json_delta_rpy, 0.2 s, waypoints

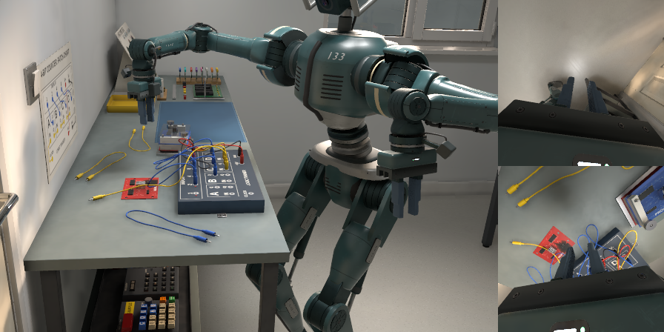R 431 -399 169, -2 4 -100, -91 -42 0, 26. L 330 463 180, 4 17 -99, 97 -26 -1, 26. Base. Camera 1180 989 628, -60 -72 -36, -78 63 4

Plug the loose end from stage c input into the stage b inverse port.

{"right": {"position": {"x": 30.3, "y": 21.8, "z": -3.2}, "rotation": {"roll": 6.3, "pitch": 2.9, "yaw": -18.4}}, "left": {"position": {"x": 0.2, "y": 0.2, "z": 0.6}, "rotation": {"roll": 0.1, "pitch": -0.2, "yaw": -0.5}}, "base": {"forward": 0.0, "left": 0.1, "turn_left": 0.0}}
